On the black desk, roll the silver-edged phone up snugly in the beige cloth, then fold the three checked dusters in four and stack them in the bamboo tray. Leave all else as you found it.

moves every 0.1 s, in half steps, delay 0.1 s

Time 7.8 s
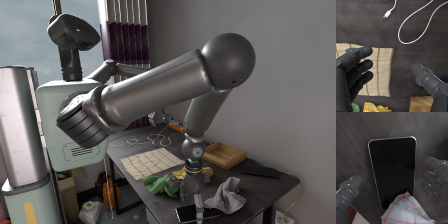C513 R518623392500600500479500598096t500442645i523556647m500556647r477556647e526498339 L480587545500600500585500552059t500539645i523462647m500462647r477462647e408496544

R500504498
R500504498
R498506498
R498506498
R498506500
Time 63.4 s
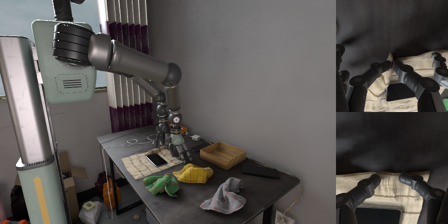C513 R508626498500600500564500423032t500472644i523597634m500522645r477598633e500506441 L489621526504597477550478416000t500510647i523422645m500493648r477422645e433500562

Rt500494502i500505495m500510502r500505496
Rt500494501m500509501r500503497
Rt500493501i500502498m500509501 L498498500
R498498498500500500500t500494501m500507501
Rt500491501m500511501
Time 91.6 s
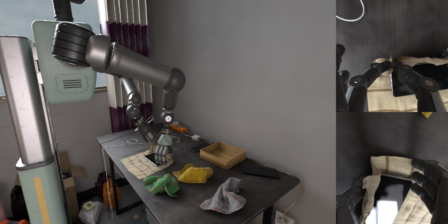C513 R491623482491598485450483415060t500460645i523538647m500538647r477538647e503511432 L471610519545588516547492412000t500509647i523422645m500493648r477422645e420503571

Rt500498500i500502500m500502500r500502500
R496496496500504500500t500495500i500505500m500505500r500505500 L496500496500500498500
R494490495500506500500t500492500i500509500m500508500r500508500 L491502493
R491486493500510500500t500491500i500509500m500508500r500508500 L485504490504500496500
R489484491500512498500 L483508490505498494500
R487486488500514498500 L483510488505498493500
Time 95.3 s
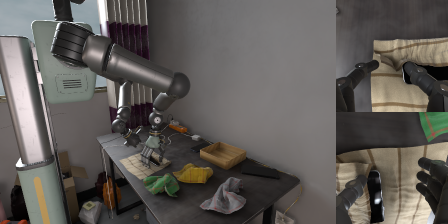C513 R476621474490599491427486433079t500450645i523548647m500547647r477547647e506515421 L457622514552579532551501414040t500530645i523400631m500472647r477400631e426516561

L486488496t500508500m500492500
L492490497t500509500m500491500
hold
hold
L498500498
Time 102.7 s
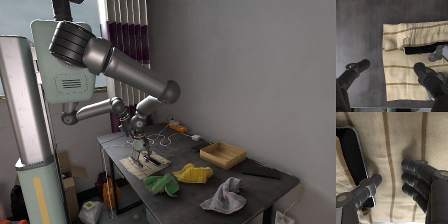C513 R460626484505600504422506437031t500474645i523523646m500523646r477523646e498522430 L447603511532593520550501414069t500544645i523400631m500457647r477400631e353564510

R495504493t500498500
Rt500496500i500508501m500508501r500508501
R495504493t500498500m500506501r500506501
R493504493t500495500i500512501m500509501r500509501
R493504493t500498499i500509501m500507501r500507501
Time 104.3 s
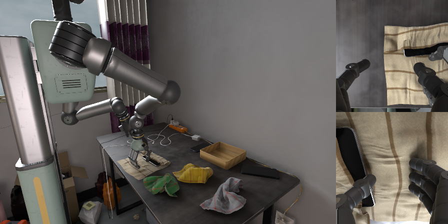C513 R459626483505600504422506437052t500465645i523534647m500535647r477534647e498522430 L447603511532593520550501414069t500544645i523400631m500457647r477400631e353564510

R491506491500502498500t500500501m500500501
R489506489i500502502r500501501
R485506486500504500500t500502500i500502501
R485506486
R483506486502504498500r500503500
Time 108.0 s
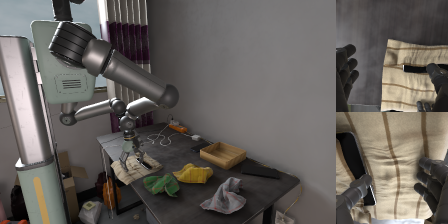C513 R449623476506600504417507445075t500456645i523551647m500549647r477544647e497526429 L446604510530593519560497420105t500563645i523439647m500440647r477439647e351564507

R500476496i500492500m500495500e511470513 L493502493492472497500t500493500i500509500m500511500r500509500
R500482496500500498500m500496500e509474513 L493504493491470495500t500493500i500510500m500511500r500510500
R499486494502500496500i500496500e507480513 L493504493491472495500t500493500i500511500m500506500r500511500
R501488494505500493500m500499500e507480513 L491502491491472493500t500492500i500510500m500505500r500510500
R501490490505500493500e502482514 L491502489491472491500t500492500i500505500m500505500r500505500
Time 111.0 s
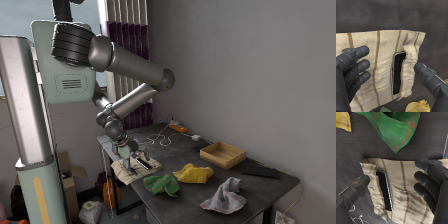C513 R462613454540588525426547452070t500455645i523543647m500543647r477543647e493511446 L436612495539589525574454549069t500544645i523457647m500457646r477457647e380546556

R498498498
L498500498 B495500500
B481500500
B466500500
B456500500
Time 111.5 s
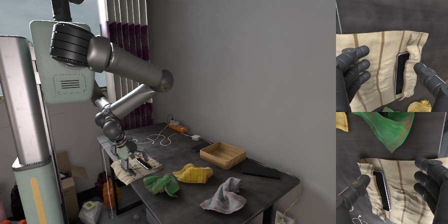C513 R456614452539588525426547452070t500455645i523543647m500543647r477543647e487512443 L430613492538589525574454549069t500544645i523457647m500457646r477457647e374546553

B454500500
B463500500
B481500500
hold
hold
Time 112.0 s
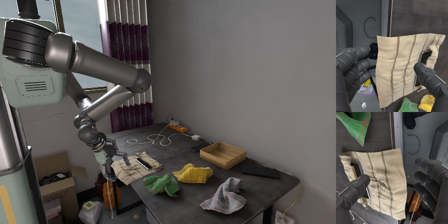C513 R440613443540588526427548452070t500455645i523543647m500543647r477543647e473511436 L414612484539588526574453548069t500544645i523457647m500457646r477457647e360546545

hold
hold
hold
hold
hold
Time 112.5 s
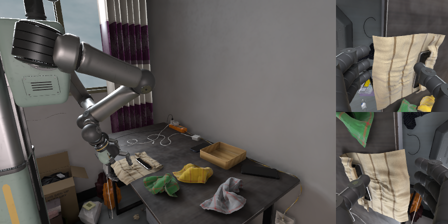C513 R441613444540588525426547452070t500455645i523543647m500543647r477543647e473512436 L415612484539589525574454549069t500544645i523457647m500457646r477457647e361546546

hold
hold
Rt500499500
R498504498i500501500m500501500r500501500 L498504498t500501500i500499500m500499500r500499500
R498510498 L498512498
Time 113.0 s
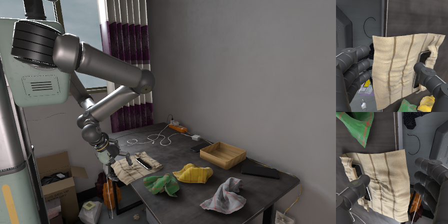C513 R442614444540588525426547452070t500455645i523543647m500543647r477543647e473512436 L415613485539589525574454549069t500545645i523457647m500457646r477457647e361546546

R502518500 L502520500
R506524501 L504526500
R506530501e518514470 L506532501
R504534502e523520460 L504538500
R504536502e519520460 L504538500
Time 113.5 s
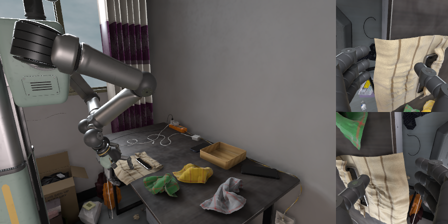C513 R443621445540588525426547452071t500455645i523544647m500544647r477544647e476515430 L417621485539589525574453549070t500545645i523457647m500457646r477457647e376543547

R506534503e518514466 L504536500
R504530502e512506479 L504534502500500500500
R502526502502498502500e507498489 L502530502
R500520500e507496491 L502522500
R502512500e503498494 L500514500
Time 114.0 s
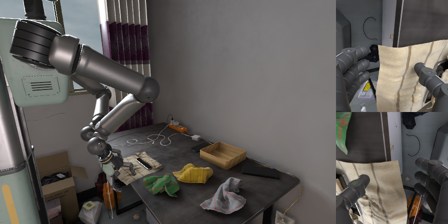C513 R445629446539588526426547451071t500455645i523544647m500544647r477544647e479518424 L418630486539588526574453548071t500545645i523457647m500457646r477457647e394537544

R500504500500500500500e500498500 L500506500500500500500
R498500500e500498502
hold
hold
R502500502e504496496 L504498500
R507500505e507494491 L509498505
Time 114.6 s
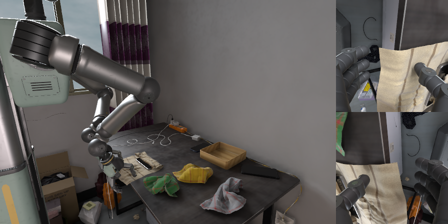C513 R445630446539588526426547451071t500455645i523544647m500544647r477544647e479518423 L418631486539588525574453549071t500545645i523457647m500457646r477457647e396536544

R513498508e511490489 L513496510
R517496510e511488491 L517496510
R517496510e513486489 L519494510
R517494512t500502500i500498500m500499500r500499500e513486487 L517494512t500498500i500502500m500502500r500502500
R515490510t500505500i500495500m500495500r500495500e512490485 L513490510t500495500i500505500m500505500r500505500
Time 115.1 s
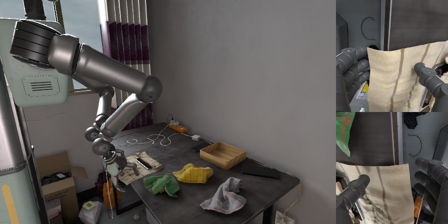C513 R449630449539588526426547451071t500455645i523544647m500544647r477544647e482516420 L423630489539588525574453549070t500545645i523457647m500457646r477457647e398532545

R511486505e510494483 L511486507
R504484502t500505500i500495500m500495500r500495500e510498479 L504484502t500495500i500505500m500505500r500505500
R498482500t500505500i500495500m500495500r500495500e509502477 L500484498t500495500i500505500m500505500r500505500
R494482497t500505500i500495500m500495500r500495500e507508475 L496484496t500495500i500505500m500505500r500505500
R494484495t500505500i500495500m500495500r500495500e507510473 L494484495t500495500i500505500m500505500r500505500
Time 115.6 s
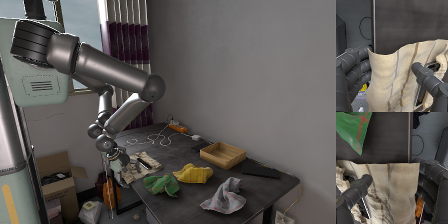C513 R451626450539588526426547451059t500461645i523537647m500538647r477538647e484517414 L424626490539588525574453549058t500539645i523463647m500463646r477463647e393534547

R494484495t500505500i500495500m500495500r500495500e505510474 L494484495t500495500i500505500m500505500r500505500
R494484497t500505500i500495500m500495500r500495500e503510476 L496484498t500495500i500505500m500505500r500505500
R494488497t500505500i500495500m500495500r500495500e502508482 L496486498t500495500i500505500m500505500r500505500
R496490498t500505500i500495500m500495500r500495500e501504490 L496488496t500495500i500505500m500505500r500505500
R498490498t500505500i500495500m500494500r500494500 L498490498t500495500i500505500m500505500r500505500
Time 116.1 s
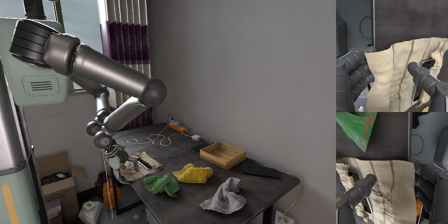C513 R450623450539588526426547451046t500467645i523530647m500531647r477531647e485519408 L423623490539588525574453549045t500533645i523470647m500470647r477469647e386537548

R498492498t500505500i500495500m500494500r500494500 L498492500502500500500t500495500i500505500m500505500r500505500
R500494500t500505500i500495500m500494500r500494500 Lt500495500i500505500m500505500r500505500
R500498500t500505500i500495500m500494500r500494500 L500498500t500495500i500505500m500505500r500505500
R500500500t500505500i500495500m500494500r500494500 L502500500t500495500i500505500m500505500r500505500
R500502500t500505500i500495500m500494500r500494500 L502502500t500495500i500505500m500505500r500505500
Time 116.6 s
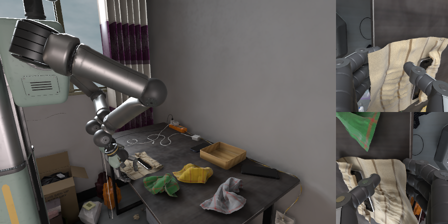C513 R450622449539588526426547451031t500474645i523523647m500522647r477523647e485519407 L424622490539588526574453548032t500526645i523477647m500477646r477477647e383539547

R500502500t500505500i500495500m500494500r500494500 L500502498t500495500i500505500m500505500r500505500
R498502500t500505500i500495500m500494500r500494500 L498502498t500495500i500505500m500505500r500505500
R494502497t500505500i500495500m500494500r500494500 L494502497t500495500i500505500m500505500r500505500
R493502495t500505500i500494500m500494500r500494500 L494500495t500495500i500505500m500505500r500505500
R494500495t500505500i500494500m500494500r500494500 L494500495t500495500i500505500m500505500r500505500
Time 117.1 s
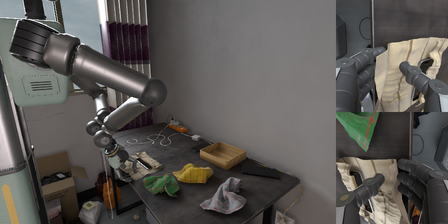C513 R450623450539588526426547451016t500480645i523516647m500514647r477514647e485520408 L423623490539588526574453548018t500519645i523484647m500484647r477484647e384539547

R494500495t500505500i500494500m500494500r500494500 L494502495t500495500i500505500m500505500r500505500
R494502495t500505500i500494500m500494500r500494500 L494502495t500495500i500505500m500505500r500505500
R494502495t500505500i500494500m500494500r500494500 L494502495t500495500i500505500m500505500r500505500
R494502497t500505500i500494500m500494500r500494500 L493502495t500495500i500505500m500505500r500505500
R492502497t500505500i500494500m500494500r500494500 Lt500495500i500505500m500505500r500505500
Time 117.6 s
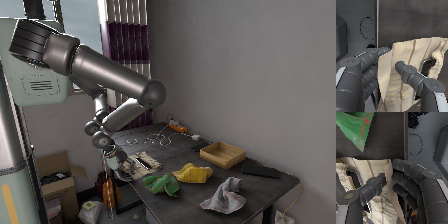C513 R449623449539588526426547451001t500487645i523508647m500506647r477506647e485521408 L422623489539588526574453548004t500513645i523491647m500491647r477491647e385539547

R493500495t500505499i500494499m500495499r500495499 L494500495t500495500i500506500m500505500r500506500
R494500495t500507499i500495499 L494502495t500495500i500506500m500505500r500506500
Rt500503499i500499499m500496498 Lt500494500i500506500m500506500r500506500
R496500498t500507497i500498499m500493497r500497499 L496500498t500493499m500507499
Rt500512494i500496498m500490496r500494498 Lt500494498i500502499m500505498r500502499
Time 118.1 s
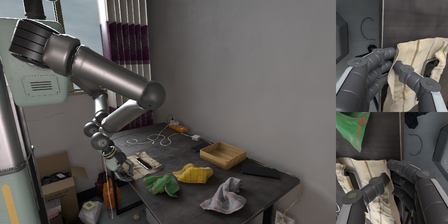C513 R448624448539588526426547451000t500488646i523502646m500505648r477501647e484522407 L421624488539588526574453548000t500510647i523498647m500493649r477498647e386539546

Rt500515493i500494498m500488495r500493497 Lt500488495i500505498m500509496r500505498
Ri500495498 Lt500484492i500507497m500512495r500507497
Lt500483492m500513495r500507497
Li500504498
hold
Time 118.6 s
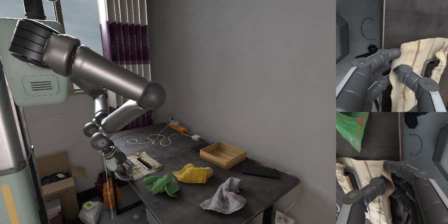C513 R448624448539588526426547451000t500490645i523496644m500505648r477495644e484522407 L421624488539588526574453548000t500508646i523506644m500493649r477504645e385539546

Lt500484492
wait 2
R498494498 L496492496498498500500
R498486498500498502500 L494486495498498502500
R498478496498498504500 L493478495498498504500r500502499
R498472498498498504500 L495472493498496504500
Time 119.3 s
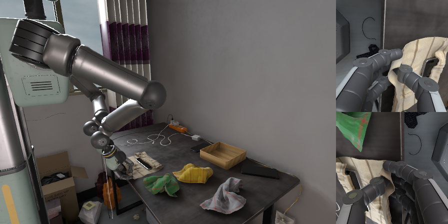C513 R447621448537589525426545450000t500490645i523496644m500505648r477495644e485521406 L420621487537590525574456550000t500508646i523506644m500493649r477505645e376543546

R498466498495496506500 L495466493496496504500
R500462498495496506500 L496462498495496506500
R504460500495498507500 L504458500495498506500e367542435
R509458505495500507500 L511454507495498507500e374538419
R519458512493500507500 L521454512495500506500e401534400
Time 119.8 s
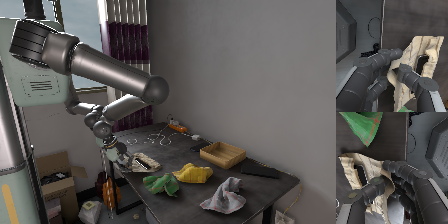C513 R448611448531592522425538447000t500490645i523496644m500506649r477495644e488515404 L421612487530593521576463554000t500508646i523506644m500493649r477505645e340556529

R522464515493500507500 L524460519495500506500e433534382
R528468517495500507500 L530464521495498506500e461534367
R530468518495500509500 L532466522497498508500
R532470520493500509500 L532466522497500508500
R532472522493500507500 L534468522495500506500
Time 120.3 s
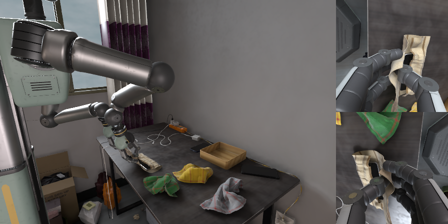C513 R456602453524596517422529444000t500490645i523496644m500506649r477495645e493505401 L428603493523596517578472556000t500508646i523506644m500492649r477504645e331564491

R532476522495500507500 L534474522495498506500
R534478524495500509500 L534478524495498507500
R536484524493500509500 L536482524495500507500
R539490525493500507500 L537488526495500507500
R537494524495500507500e504480500 L537492526495500507500
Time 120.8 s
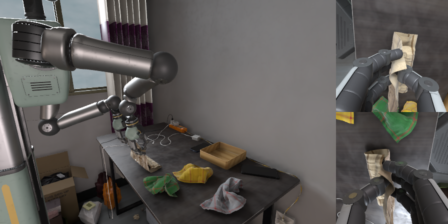C513 R465598460516598511420519443000t500490645i523496644m500506649r477495645e495498400 L437598500516598511580481557000t500508646i523506644m500492649r477504645e348566473

R537496526495500509500e502484504 L535494526495500507500
R534496524495500507500 L530496523495500507500e551504512
R526498519495502506500 L526498519495500506500e540504519
R519498514498500504500 L519498514498500504500e530502516
R513498510498500502500 L513496510e523500513
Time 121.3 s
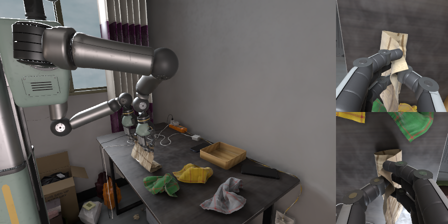C513 R473597466509599507419511442000t500490645i523496644m500506649r477495645e495496401 L445597505509599506581489558000t500508646i523506644m500492649r477503645e361567474

R507498505 L507496505500500502500e513502512
R502498502500500500500 L502498502
hold
hold
R498498498
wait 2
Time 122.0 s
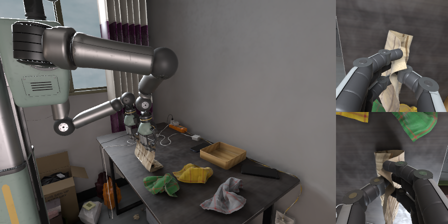C513 R474597467509599506419511442000t500490645i523496644m500506649r477495645e495496402 L447597506508599506581490558000t500508646i523506644m500492649r477503645e363567476

R504500502 L502500502
R509502507500500502500 L509502507
R515504512 L517506512498498502500
R520508516498500502500 L521508514
R526512521498500504500 L526512515498500502500
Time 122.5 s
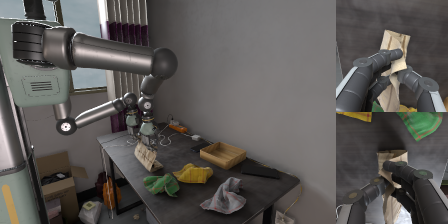C513 R478599469507600505419509442000t500490645i523496644m500506649r477495645e494496404 L450599508507600505581491558000t500508646i523506644m500492649r477503645e366567477

R528514523498500504500 L528516517498500504500
R528518521498500504500 L530518519498500504500
R526520519498500504500 L528520519498500504500
R526522519498500504500 L526522517496500504500
R526524519498500504500 L524526517
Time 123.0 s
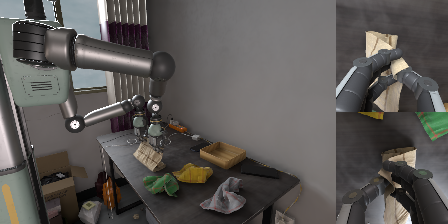C513 R486604475503600502419504442000t500490645i523496644m500506649r477495644e492499409 L458604514503600502581496558000t500508646i523506644m500492649r477505644e375566482

R522528517498502504500 L524528517498500504500
R521530514498502504500 L520530516498500504500
R519534514498500502500 L519532514498500502500
R515534512 L515534512
R513536510500500500500 L513536510500500500500
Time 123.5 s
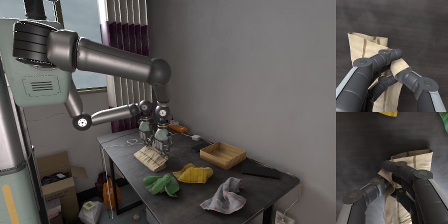C513 R492614479500600500418500442000t500490645i523496644m500506649r477495644e488504416 L464614518500600500581500558000t500507646i523506644m500492649r477506644e381565489

R511536509 L511536507
R509532507 L509532507
R507526505 L507526507
R506520503 L506520505
R502514502 L504514502
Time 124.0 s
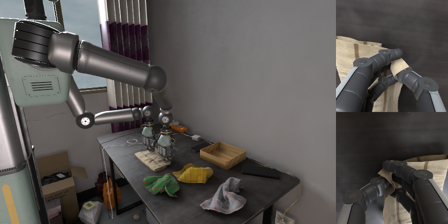C513 R495622481500600500418500442000t500491645i523496644m500506649r477495644e484509421 L467622520500600500581500558000t500507646i523506644m500492649r477506644e382564494

hold
R500500498
L498498498
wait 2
R500498500m500488495r500499499 L500498500m500513494
R502498502t500503497i500510502m500498497r500509502 L504498502t500496496i500490503m500504497r500490502
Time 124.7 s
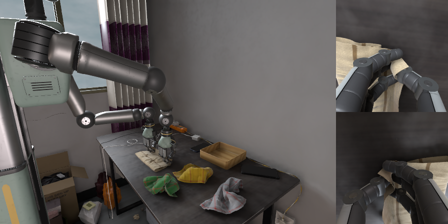C513 R495623482500600500418500442000t500491645i523496644m500506649r477495644e484510421 L468623520500600500581500558000t500507646i523506644m500492649r477506644e382564494

R504498502t500486500i500526504m500515499r500525503 L504498502t500515499i500476503m500486498r500476503
R504498502t500473500i500537503m500528498r500536502 L504498502t500526500i500463503m500479499r500464503
R504498502t500472501i500530501r500529501 L504498502t500529500i500471501m500479499r500471501
R502498502i500520499m500519499r500520500 L504498502t500522500i500480500m500481499r500480500
R502498502r500511499 L502498502i500488499r500488499
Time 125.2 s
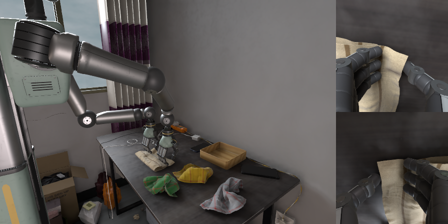C513 R497623483500600500418500443048t500467645i523532647m500532647r477530647e483510423 L469623521500600500581500558043t500532646i523471647m500471647r477471647e384564495

R502498502 L502498502
R504498502 L504498502
R504498500 L504498502i500498500
R504498500 L504498502
R504498500 L504498502
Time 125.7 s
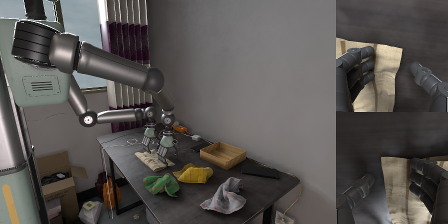C513 R498623484500600500418500442056t500462645i523536646m500536647r477536646e482510424 L470623522500600500581500558056t500538645i523464646m500464646r477464646e385563496

R504498502 L504498502
R502498502 L504498502
R502498502 L504498502
R502498502
R504498502 L502498502
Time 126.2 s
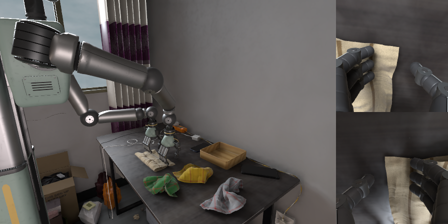C513 R499623485500600500418500443056t500462645i523536646m500536647r477536646e481510425 L472623523500600500581500558056t500538645i523464646m500464646r477464646e386563497

L504498502
R502498500 L506498503
R504498500 L504498502
hold
R500498500
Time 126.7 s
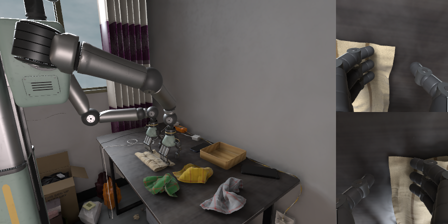C513 R500623485500600500418500442056t500462645i523536646m500536647r477536646e481510427 L473623524500600500581500558056t500538645i523464646m500464646r477464646e387562498

R500492500 L500492500
R500486500 L502486500
R502478498 L500478500
R501474494 L496474502
R497470488 L488472501
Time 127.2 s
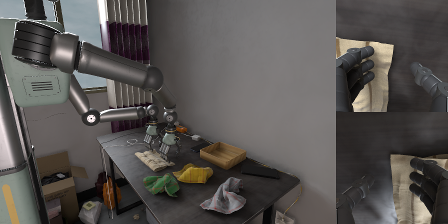C513 R501619485500600500418500443056t500462645i523536646m500536647r477536646e483508425 L473619525501600500581500558056t500538645i523464646m500464646r477464646e388562497

R490472483 L480472496
R485476476 L473476493
R479482473 L469482488
R477488475 L469490486
R480492480 L475494489
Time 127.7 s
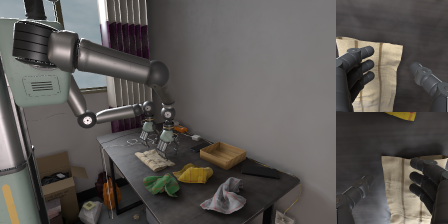C513 R497614480500600500418500442056t500462645i523536646m500536647r477536646e488504417 L466614522501600500581499558056t500538645i523464646m500464646r477464646e383564491

R487496488 L485496494
hold
hold
hold
R498498498r500501501
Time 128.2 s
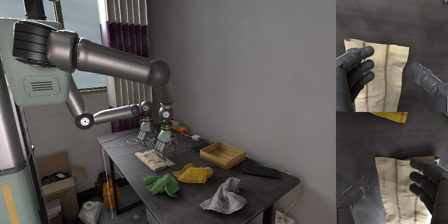C513 R495614478500600500418500442056t500462645i523536646m500536647r477536646e489504416 L464614522500600500581500558056t500538645i523464646m500464646r477464646e382565490

Rt500495502i500510502m500506502r500511502
Rt500482503i500529501m500518503r500531501
Rt500473502i500546495m500530501r500546495
Rt500470499i500549487m500531498r500548487
Ri500539482m500522497r500537483
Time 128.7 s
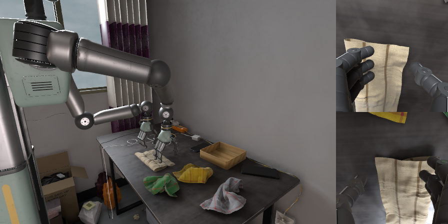C513 R495614478500600500418500442105t500440648i523579644m500563649r477579644e489504415 L464614522500600500581500558056t500538645i523464646m500464646r477464646e382565490

Ri500520488r500522486
Rt500492498i500512491
Rr500505495
Li500499500r500499500
Rr500502498 Lt500505502i500489502m500495502r500489502
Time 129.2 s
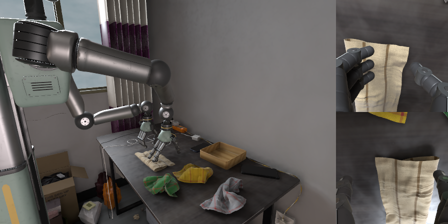C513 R495614478500600500418500442126t500425645i523603629m500573647r477601630e489504415 L464614522500600500581500558056t500538645i523464646m500464646r477464646e382564490

Lt500518503i500469501m500482503r500469501
Lt500527502i500454495m500470501r500454495
Lt500531499i500452487m500469498r500452487
Lt500522498i500463483m500478497r500463483
Lt500512498i500480488r500481489
